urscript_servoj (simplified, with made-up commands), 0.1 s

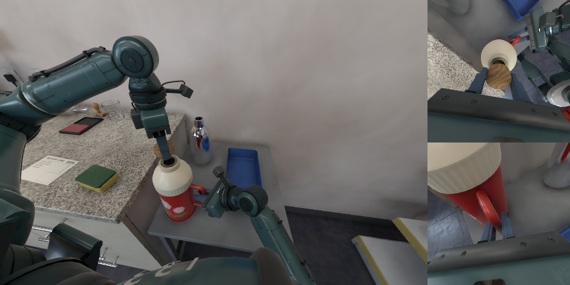R joints 14 -2 -44 107 35 -70 153, 365 160 100, 18 80 -58, 97 -22 -1, 13. L joints 97 61 -71 124 107 -108 -163, 348 243 311, 1 0 -100, -75 -66 0, 49. Torso joints 335. Base. Head 18 38. Camera 111 27 555, 75 24 -62, 31 -95 0
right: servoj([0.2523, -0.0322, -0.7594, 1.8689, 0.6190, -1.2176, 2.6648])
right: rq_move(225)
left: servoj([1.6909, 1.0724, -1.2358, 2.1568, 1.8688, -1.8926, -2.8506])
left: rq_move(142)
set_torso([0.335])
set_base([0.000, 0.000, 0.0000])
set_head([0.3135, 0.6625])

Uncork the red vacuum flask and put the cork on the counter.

right: servoj([0.2516, -0.0320, -0.7582, 1.8683, 0.6211, -1.2172, 2.6648])
right: rq_move(254)
left: servoj([1.7114, 1.0622, -1.2220, 2.1378, 1.8917, -1.9170, -2.8465])
left: rq_move(174)
set_base([0.000, 0.000, 0.0001])
